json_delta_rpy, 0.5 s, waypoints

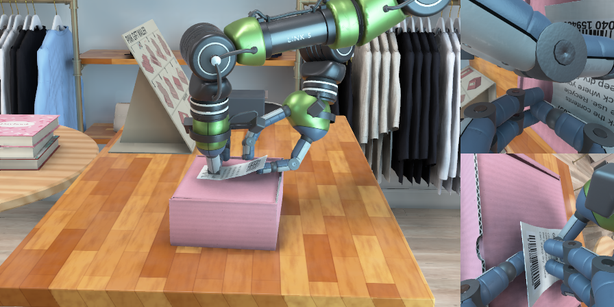R 330 344 101, 55 59 -59, 65 14 75, 13, tips 0 -16 145, 12 15 147, -12 15 147. L 409 327 92, 22 -73 -64, -18 61 -77, 0, tips 0 2 141, 12 -2 145, -12 -2 145. Base. Camera -69 1387 422, 38 -89 -27, -92 -40 0

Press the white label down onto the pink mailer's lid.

{"right": {"position": {"x": 0.4, "y": 0.2, "z": 0.0}, "grip": 0.10, "thumb": {"thumb_x": 0.0, "thumb_y": 0.5, "thumb_z": -0.1}, "index": {"index_x": 0.0, "index_y": 0.1, "index_z": 0.0}, "middle": {"middle_x": 0.0, "middle_y": 0.1, "middle_z": 0.0}}, "left": {"position": {"x": -0.2, "y": 0.6, "z": -8.2}, "thumb": {"thumb_x": 0.0, "thumb_y": 4.0, "thumb_z": 1.7}, "index": {"index_x": 0.0, "index_y": -2.2, "index_z": 1.3}, "middle": {"middle_x": 0.0, "middle_y": -2.1, "middle_z": 1.0}}}
